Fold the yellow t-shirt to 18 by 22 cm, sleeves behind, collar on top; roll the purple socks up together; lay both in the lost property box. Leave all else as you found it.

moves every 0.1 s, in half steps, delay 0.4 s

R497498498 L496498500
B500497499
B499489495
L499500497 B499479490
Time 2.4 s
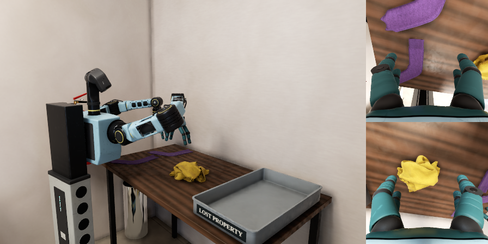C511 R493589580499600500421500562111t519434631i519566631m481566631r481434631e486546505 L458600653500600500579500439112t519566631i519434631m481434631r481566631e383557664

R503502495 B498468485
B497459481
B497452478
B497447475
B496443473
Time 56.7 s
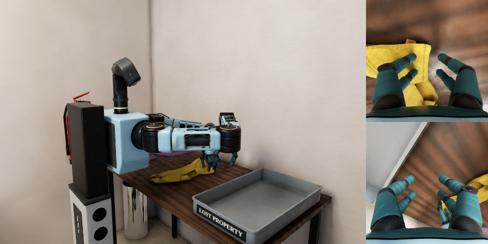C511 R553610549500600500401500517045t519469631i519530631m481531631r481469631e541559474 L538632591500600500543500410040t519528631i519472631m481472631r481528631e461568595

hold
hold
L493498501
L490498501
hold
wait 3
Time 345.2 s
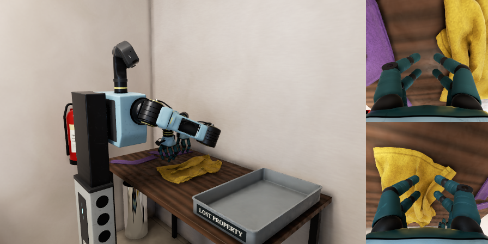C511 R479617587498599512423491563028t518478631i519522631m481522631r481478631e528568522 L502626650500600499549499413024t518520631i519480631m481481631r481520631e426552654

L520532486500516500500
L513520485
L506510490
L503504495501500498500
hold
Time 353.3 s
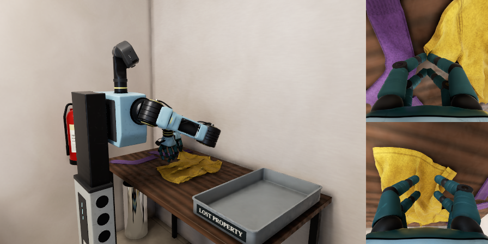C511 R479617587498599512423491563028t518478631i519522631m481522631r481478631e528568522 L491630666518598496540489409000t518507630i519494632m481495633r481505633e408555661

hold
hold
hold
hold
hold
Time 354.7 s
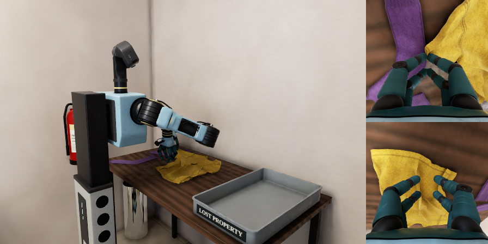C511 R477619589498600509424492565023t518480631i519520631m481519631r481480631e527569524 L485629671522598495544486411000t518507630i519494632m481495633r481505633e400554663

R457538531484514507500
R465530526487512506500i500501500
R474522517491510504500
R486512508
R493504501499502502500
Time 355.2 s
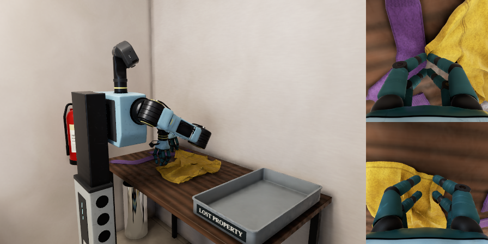C511 R468627596492600496432498573022t518481631i519519631m481519631r481481631e519574536 L485630671522598495544486411000t518507630i519494632m481495633r481505633e400554663

hold
hold
hold
R501504498
R501510498499500497500
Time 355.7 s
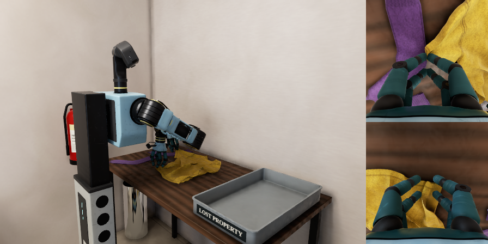C511 R463631599490599491436500577022t518481632i519520631m481519631r481480631e513577541 L485630671522598495544486411000t518507630i519494632m481495633r481505633e400554663

R500516496
R500516496498498496500
R500516496
R500516496
R500512496498500499500
hold
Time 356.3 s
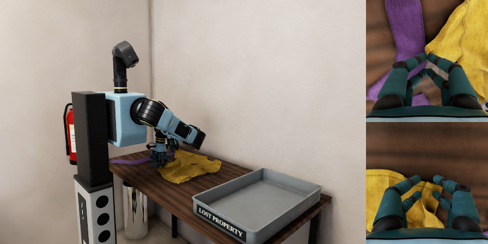C511 R463632599490599490436501577022t518481632i519520631m481519631r481480631e513577542 L485630671522598495544486411000t518507630i519494632m481495633r481505633e400554663

hold
hold
hold
hold
R501500498
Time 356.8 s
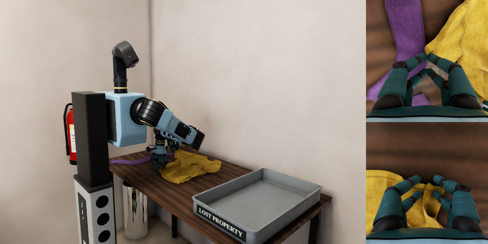C511 R463635598491599489435503576022t518481632i519520631m481519631r481480631e512578542 L485630671522598495544486411000t518507630i519494632m481495633r481505633e400554663

R499504497
R499506497
R499506497
R500506496
R500506496
R499506497
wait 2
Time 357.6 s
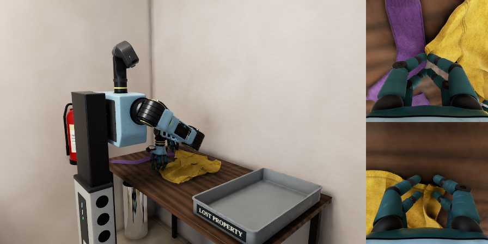C511 R463636599491599489435503576022t518481632i519520631m481519631r481480631e512578542 L485630671522598495544486411000t518507630i519494632m481495633r481505633e400554663

Rm500501500
R499500497
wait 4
Rm500502501
hold
Rt500506500i500495500m500497501r500504501
Rm500496500r500504500
R498500499t500506499i500494500m500495500r500505500
Rt500507500i500494500m500495500r500506500
R497500501t500506500i500494500m500495500
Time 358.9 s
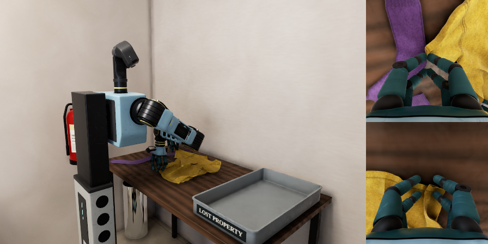C511 R463637598491599489436503576022t518481632i519519631m481519631r481480631e512579542 L485630671522598495544486411000t518507630i519494632m481495633r481505633e400554663

Rt500505500i500494500m500495500r500505500
R497500501t500506500i500494500m500495500r500505500
R497500501t500506500i500494500m500495500r500506500
R497500501t500506500i500494500m500495500
R497500501t500506499i500493499m500495500r500506500
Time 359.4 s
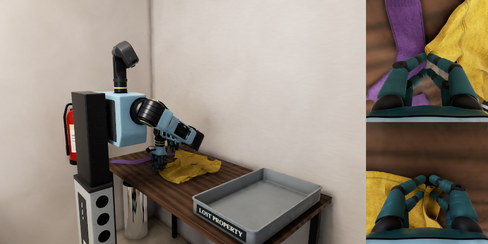C511 R463637599491599489435503576004t518491632i519511631m481513631r481487631e511579542 L485630671522598495544486411000t518507630i519494632m481495633r481505633e400554663

R497500501t500505499i500492499m500494500r500507500
R497500501m500494499r500507499
R497502501m500493499r500504498
R497502501t500507497i500490496m500493497r500509496
Rt500512494i500483491m500486493r500517492
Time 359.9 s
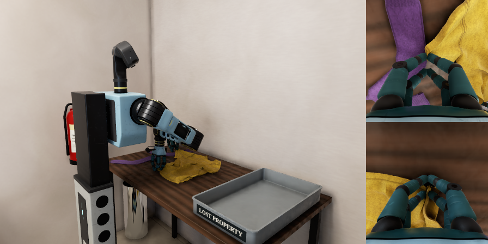C511 R462637600492599489435503576000t518496633i519508633m481509632r481491632e511578543 L485630671522598495544486411000t518507630i519494632m481495633r481505633e400554663

Rt500517491i500475486m500479488r500525487
Rt500520488i500471481m500474484r500530482
Ri500471482r500530483
hold
hold
hold
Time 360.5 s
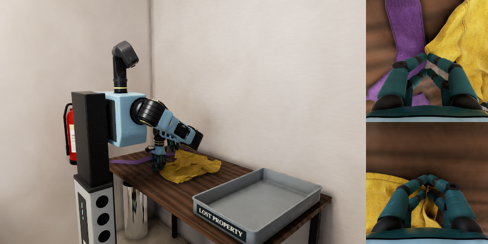C511 R462637600492599489436503576000t518497632i519507633m481507632r481491633e510578543 L485630671522598495544486411000t518507630i519494632m481495633r481505633e400554663

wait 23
R498494499
R496486500
R491474504502502501500 L499496497
R487466506502502504500
R479466509504500505500 L499494497
R471472511504500505500 L499496497500498500500
R465484513507500504500 L499496497500496500500
R461492512506502506500
R457498510508502507500 L497498498500496500500
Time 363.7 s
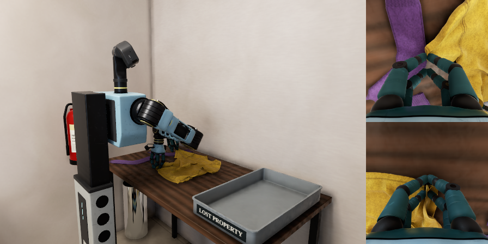C511 R461633601491599489436502577000t518497632i519507633m481507632r481492633e510578544 L485629671522598495544486411000t518507630i519494632m481495633r481505633e400554663

R457498508508502507500 L497498498
R457500508509502505500 L496498500500496500500
R456500509508500507500 L494498499498496499500
R456502509506500506500r500529483 L488500500498494499500
R457504508506500506500 L484500500497494498500
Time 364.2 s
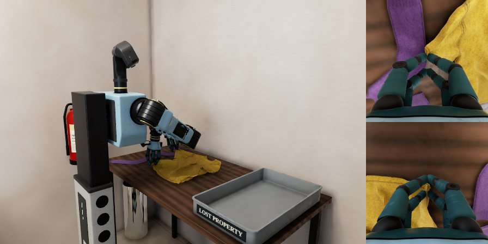C511 R453630604487599493437497577000t518497632i519507633m481508632r481492633e507578547 L485629671522598495546486412000t518507630i519494632m481495633r481505633e400554663

R457506508507502504500 L477500503496494500500
R458508509509502505500 L474500506496492500500
R459512507509502505500 L468502507496492500500
R460512505506502506500 L466502508497492498500
R468510505504500505500 L469502506
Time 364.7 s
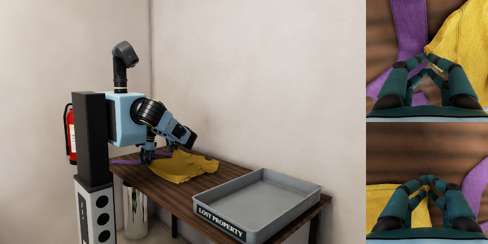C511 R443630607483598498437490577000t518497632i519507633m481508632r481492633e503580549 L483629671522597495549484414000t518507630i519494632m481495633r481505633e398554663

R476508502504500505500 L476502502498496499500
R488504500503500502500 L486500501
R494502499
hold
hold
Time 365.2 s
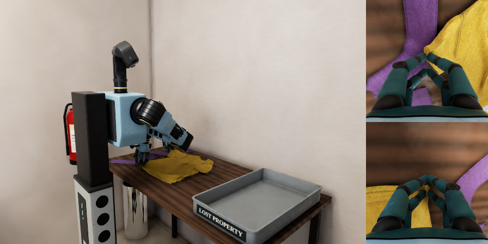C511 R435633609479598503439485577000t518497632i519507633m481508632r481492633e498582551 L476630673524597493553481417000t518507630i519494632m481495633r481505633e391554663

hold
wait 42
R502496497 L502490492502500501500
R503494495502500501500 L507482488503498502500
R504490493503500502500 L511470481506498501500
R506488490505502503500 L517462475510498503500
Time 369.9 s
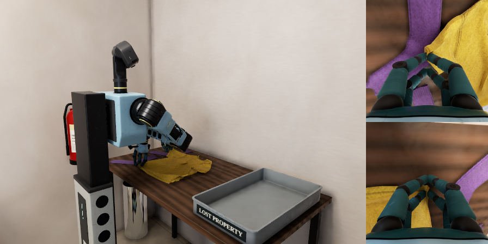C511 R433633609478598504439483577000t518497632i519507633m481508632r481492633e497583551 L475630674524597493554481418000t518507630i519494632m481495633r481505633e390554663

R507486488505502503500 L519458470510498503500
R508486486504500505500 L523458467510496506500
R508486486504500505500 L524460465509496505500
R508486486504500505500 L526462466510496503500
R510486487 L527464465508498502500
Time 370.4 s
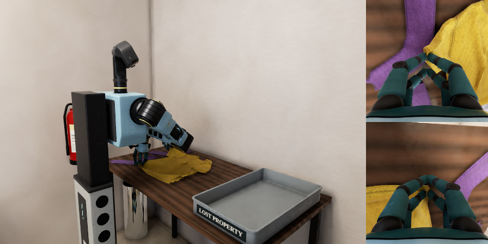C511 R434632608477597506439481577000t518497632i519507633m481508632r481492633e499583550 L477625671523597497555485418000t518507630i519494632m481495633r481505633e390552664

R511488485503500502500 L525466464508498502500
R512488484503500502500 L526468462507498504500
R513488482503502502500 L529472461507498504500
R511488481503502502500 L531476458508498502500
R511492481503500502500 L532480456508498502500
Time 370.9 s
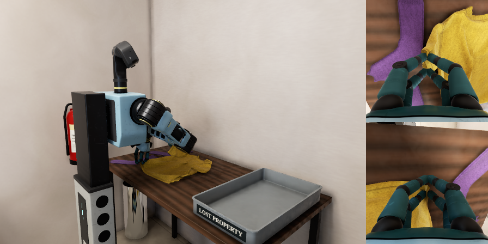C511 R436629606474596509440477577000t518497632i519507633m481508632r481492633e503583546 L483617664520598504557492419000t518507630i519494632m481495633r481505633e395550664

R511494481502500504500 L532484456508496502500
R513494482502500504500 L534486457508496502500
R513494482502500504500 L535490455508496502500
R513496482503500502500 L533492454506498501500e552488486
R513498482503500502500e519496479 L533494454506498501500e551492483
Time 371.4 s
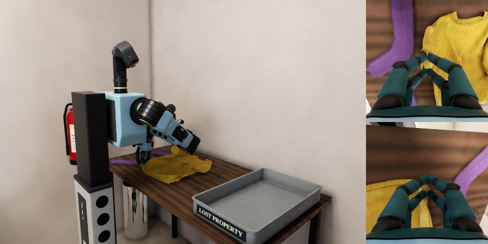C511 R438627602473596512441474576000t518497632i519507633m481508632r481492633e507583542 L489611656517598510559498419000t518507630i519494632m481495633r481505633e403548663

R513498482503500502500 L533494454508496502500
R514500480503500502500 L533498454508496502500
R514502480503502502500 L533502454509496500500
R514502480502502504500 L532508456509498500500
R513504482502500504500 L532510456508498502500
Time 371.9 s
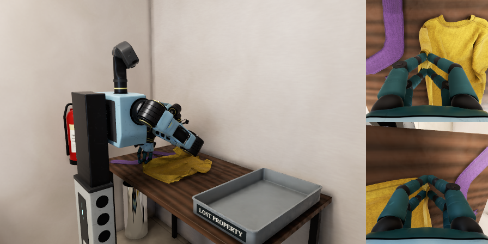C511 R441626599471595514442470576000t518497632i519507633m481508632r481492633e510584538 L497610647515598516561503421000t518507630i519494632m481495633r481505633e414547661

R513506482503500502500 L532514456508496502500
R512508484505500503500 L531518458508496502500
R510508483 L530520459511496501500
R510508483502500504500 L530522459511496501500
R510510483502502504500 L527526460509496500500
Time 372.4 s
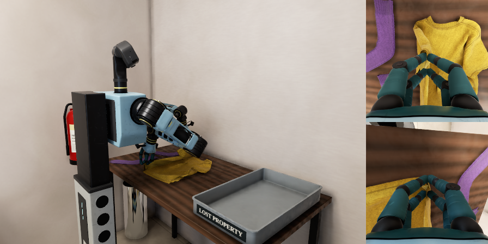C511 R444627595469593517443467575000t518497632i519507633m481508632r481492633e514584532 L504611638513597522563509423000t518507630i519494632m481495633r481505633e426547655

R511512485505502503500 L525530464508496502500
R511514485 L524534465508496502500
R508514486505500503500 L523536467509498500500
R508516486 L522536469511498501500
R507516488504500505500 L519540470511496501500
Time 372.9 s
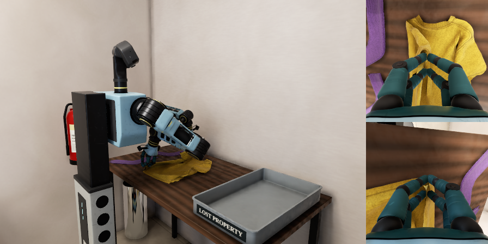C511 R447629592467592520444464575000t518497632i519507633m481508632r481492633e516584526 L511616630510595529565516426000t518507630i519494632m481495633r481505633e437549647

R507516488 L519542471511496501500
R506516490503502502500 L517540475509496500500
R505512491503500502500 L514534480506496501500
R503510495 L508524486504498500500
R501504498502500501500 L502514492
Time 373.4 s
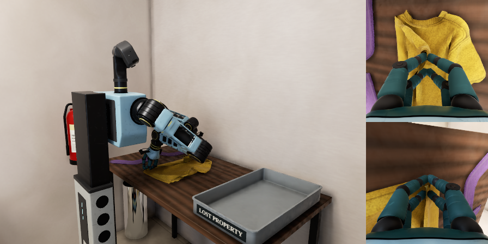C511 R449632590464591523446460574000t518497632i519507633m481508632r481492633e518585519 L517625623507593536567523429000t518507630i519494632m481495633r481505633e445554637

R498502499
L498500499501500498500
hold
hold
hold
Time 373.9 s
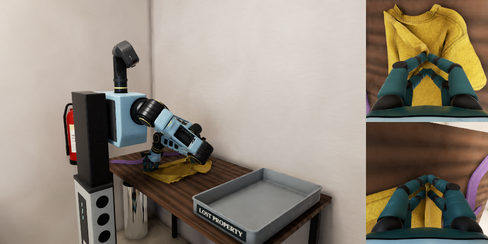C511 R450634588463590524446458573000t518497632i519507633m481508632r481492633e519585516 L519631620505592540568526431000t518507630i519494632m481495633r481505633e450558629

L497498501
R497498501
hold
hold
R497500501
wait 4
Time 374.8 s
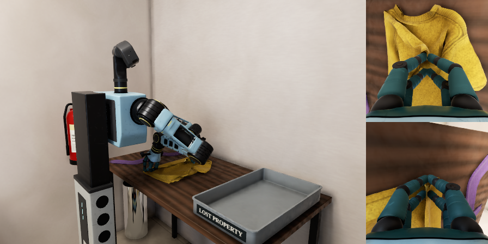C511 R450634588463590525446458573000t518497632i519507633m481508632r481492633e519585515 L519631620505591540568526432000t518507630i519494632m481495633r481505633e450558629

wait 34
R498502499 L498506499498500503500
L499512497494500506500
R498504499 L499516497493500508500
R498504499 L499514497493500508500
L499510497
L498504499498500503500
hold
hold
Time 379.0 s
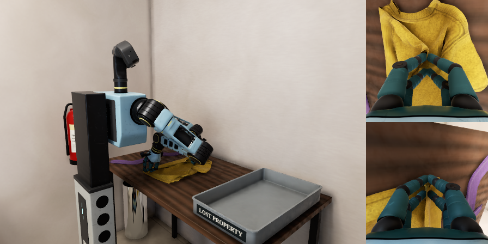C511 R450635588463590525446458573000t518497632i519507633m481508632r481492633e518585515 L519633620502593537567526431000t518507630i519494632m481495633r481505633e450559627

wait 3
L497498501
hold
hold
L497498501
Rt500516491i500474484m500477486r500526485 Lt500488494i500522487m500524485r500475485
Rt500503496i500489492m500490493r500512492 Lt500497497i500509493m500510492r500490492
Rt500489499i500506497m500505498r500495498 Lt500508500i500493498m500492497r500507497
Rt500485499i500513498m500511499r500489498 Lt501512501i500488499m500486498r500514498
Rm500513500r500487499 Lt501513502i500486500m500487500
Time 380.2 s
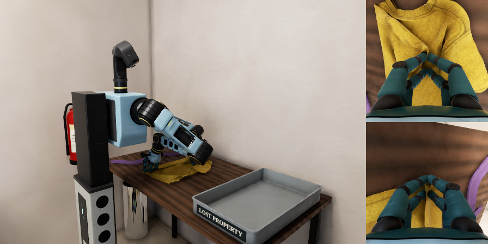C511 R450635588463590525446458573000t518497632i519507633m481508632r481492633e518586515 L519634620500593536567527430000t518507630i519494632m481495633r481505633e451559626

Rm500510500r500490500 Lt500508502i500490501
Rm500504500r500496500 Lt500502500i500496500
hold
Lt500499500
hold
